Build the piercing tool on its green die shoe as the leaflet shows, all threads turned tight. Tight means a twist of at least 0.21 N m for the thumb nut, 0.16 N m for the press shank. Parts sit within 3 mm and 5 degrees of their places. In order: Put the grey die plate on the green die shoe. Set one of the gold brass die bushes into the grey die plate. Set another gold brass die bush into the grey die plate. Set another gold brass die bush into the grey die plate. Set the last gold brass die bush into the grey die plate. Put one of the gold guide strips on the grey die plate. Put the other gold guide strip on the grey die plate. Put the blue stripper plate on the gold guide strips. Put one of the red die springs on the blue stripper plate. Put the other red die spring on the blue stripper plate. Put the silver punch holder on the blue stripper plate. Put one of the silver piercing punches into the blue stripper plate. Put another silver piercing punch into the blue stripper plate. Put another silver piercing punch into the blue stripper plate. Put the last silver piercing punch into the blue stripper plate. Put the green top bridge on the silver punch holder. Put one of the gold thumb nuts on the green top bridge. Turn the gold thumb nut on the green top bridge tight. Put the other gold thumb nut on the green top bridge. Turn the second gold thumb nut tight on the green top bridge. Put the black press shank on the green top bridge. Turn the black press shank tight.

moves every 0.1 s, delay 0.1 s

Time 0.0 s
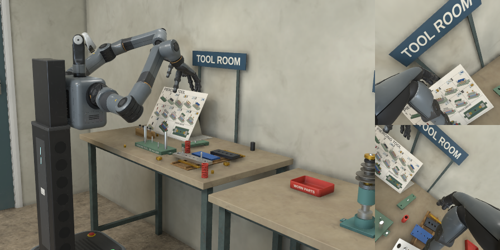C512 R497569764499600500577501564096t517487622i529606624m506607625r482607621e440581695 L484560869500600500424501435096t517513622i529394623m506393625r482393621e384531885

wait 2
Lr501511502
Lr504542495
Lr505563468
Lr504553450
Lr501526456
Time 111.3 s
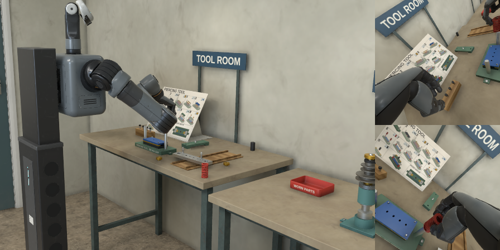C512 R472611789501600500577499564020t517530623i525567624m506565624r486543556e475591689 L419599871500600500402500479018t517470623i525436624m506436625r487460567e327582819

hold
hold
hold
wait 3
R500502499501500500500
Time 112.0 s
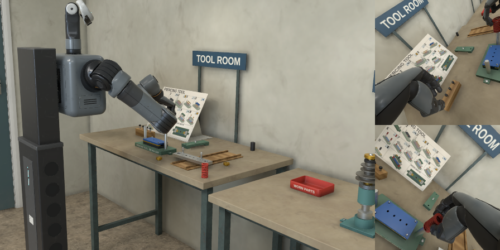C512 R472611789501600500577499564020t517530623i525567624m506565624r486543556e475591689 L419599871500600500402500479018t517470623i525436624m506436625r487460567e327582819

R500505498502500500500
R501507497
R501508498
R500508499
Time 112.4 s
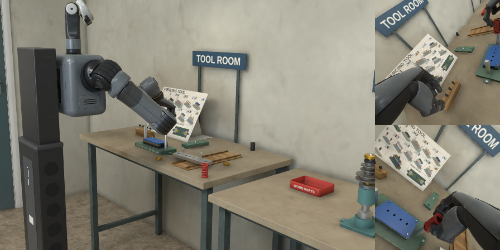C512 R472613788501600502577498564020t517530623i525567624m506565624r486543556e475592687 L419599871500600500402500479018t517470623i525436624m506436625r487460567e327582819

R500507500
R500504500
hold
hold
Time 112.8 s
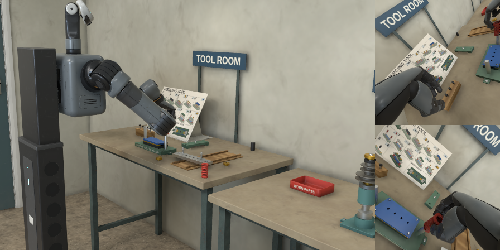C512 R472616788501600502577498564020t517530623i525567624m506565624r486543556e474593686 L419599871500600500402500479018t517470623i525436624m506436625r487460567e327582819

R500510500
R500521500
R500528499
R501529499e497505493
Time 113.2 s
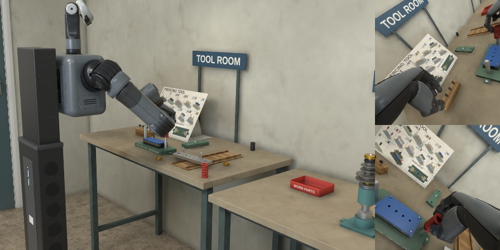C512 R472622788500600502577498564020t517530623i525567624m506565624r486543556e473594685 L418599871500600500402500479018t517470623i525436624m506436625r487460567e327582819

R501528500e498504494
R501525500
R501519500
R501513499t503524492i499487496m500490496
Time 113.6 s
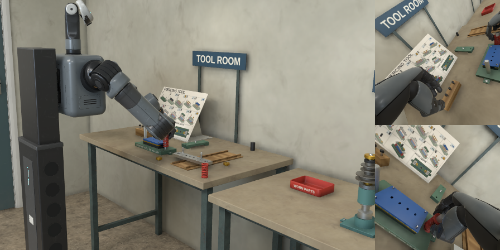C512 R472634788501600502577498564020t517530623i525567624m506565624r486543556e472597683 L418599871500600500402500479018t517470623i525436624m506436625r487460567e327582819

R501507499t501508498i500495499m500496499
R501503500t500499500i500501500m500501500
Rt500499500
Rt500499500i500502500m500502500
